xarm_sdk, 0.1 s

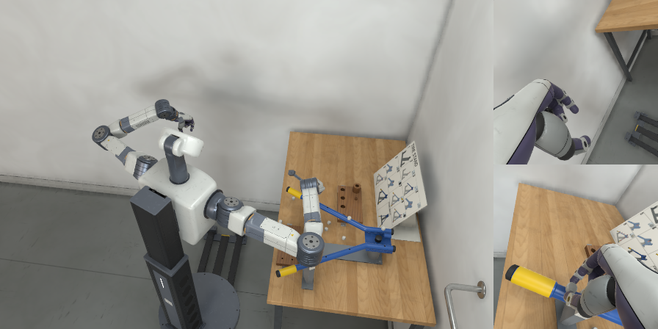R 487 -360 979, 5 26 -96, 100 -9 3, 5, tips 15 33 124, 16 60 126, 6 45 63, -10 43 56, -22 41 51. L 441 321 1083, 0 0 -100, -99 15 0, 24, tips 15 -19 124, 15 -74 125, 6 -43 74, -10 -40 66, -21 -39 60. Base. Camera -718 -882 2425, 58 42 -70, 56 -83 -3
right.set_servo_cartesian([486.8, -359.8, 979.4, 178.5, -15.2, 85.2])
right.set_gripper_position(43)
right.move_thumb(15.4, 32.7, 124.3)
right.move_index(16.0, 60.3, 125.8)
right.move_middle(6.3, 44.7, 63.0)
right.move_ring(-10.4, 43.0, 55.9)
right.move_little(-21.7, 41.2, 51.1)
left.set_servo_cartesian([440.8, 320.6, 1082.8, 179.9, 0.1, -98.6])
left.set_gripper_position(213)
left.move_thumb(14.6, -19.4, 124.5)
left.move_index(15.3, -73.6, 125.2)
left.move_middle(6.3, -43.4, 74.2)
left.move_ring(-10.0, -39.9, 65.5)
left.move_little(-21.1, -38.6, 59.7)
base.move(0.0, 0.0, 0.0)

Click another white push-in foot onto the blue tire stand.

right.set_servo_cartesian([487.1, -360.7, 974.4, 178.5, -15.2, 85.1])
right.set_gripper_position(0)
right.move_thumb(16.2, 43.7, 120.4)
right.move_index(17.3, 48.7, 121.4)
right.move_middle(6.2, 44.8, 62.9)
right.move_ring(-10.2, 42.5, 56.0)
right.move_little(-21.2, 41.2, 51.1)
left.set_servo_cartesian([440.8, 320.5, 1082.8, 179.9, 0.1, -98.6])
left.set_gripper_position(215)
left.move_thumb(14.6, -19.6, 124.4)
left.move_index(14.6, -73.8, 125.9)
left.move_middle(6.2, -43.7, 73.7)
left.move_ring(-10.1, -40.0, 65.7)
left.move_little(-20.9, -38.7, 59.2)
base.move(-0.1, 0.0, 0.0)
